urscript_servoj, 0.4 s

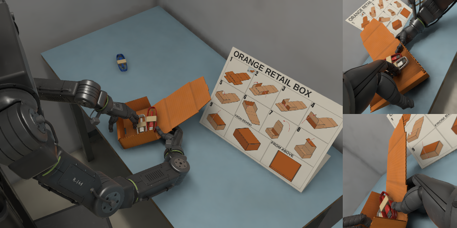R joints 18 7 -27 51 111 -53 -21, 473 33 847, -32 94 -12, 94 30 -14, 21, tips 13 22 105, 18 56 106, 3 56 105, -11 57 102, -23 58 92. L joints -12 20 -34 120 -9 -69 32, 348 87 844, -3 1 -100, -99 17 4, 68, tips 13 1 105, 17 -79 106, 4 -80 105, -11 -81 102, -23 -81 90. Torso joints 840. Base. Camera 161 -747 1878, 27 60 -75, 91 -41 0
servoj([0.3217, 0.1135, -0.4677, 0.8843, 1.9347, -0.9249, -0.3667]) # right
rq_move(188) # right
set_thumb([0.013, 0.022, 0.105]) # right
set_index([0.018, 0.056, 0.106]) # right
set_middle([0.003, 0.056, 0.105]) # right
set_ring([-0.011, 0.057, 0.102]) # right
set_little([-0.023, 0.058, 0.092]) # right
servoj([-0.2113, 0.3425, -0.6019, 2.1011, -0.1578, -1.1978, 0.5574]) # left
rq_move(39) # left
set_thumb([0.013, 0.001, 0.105]) # left
set_index([0.017, -0.079, 0.106]) # left
set_middle([0.004, -0.080, 0.105]) # left
set_ring([-0.011, -0.081, 0.102]) # left
set_little([-0.023, -0.081, 0.090]) # left
set_torso([0.840])
set_base([0.000, 0.000, 0.0000])

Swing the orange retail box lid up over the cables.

servoj([0.3122, 0.1162, -0.4735, 0.9016, 1.9265, -0.9073, -0.3451]) # right
rq_move(157) # right
set_thumb([0.010, 0.012, 0.106]) # right
set_index([0.018, 0.056, 0.105]) # right
set_middle([0.003, 0.057, 0.105]) # right
set_little([-0.023, 0.059, 0.092]) # right
servoj([-0.2016, 0.4244, -0.6005, 2.0548, -0.0460, -1.1041, 0.4864]) # left
rq_move(17) # left
set_index([0.018, -0.090, 0.103]) # left
set_middle([0.005, -0.083, 0.106]) # left
set_little([-0.023, -0.080, 0.089]) # left
set_base([0.000, 0.000, 0.0003])
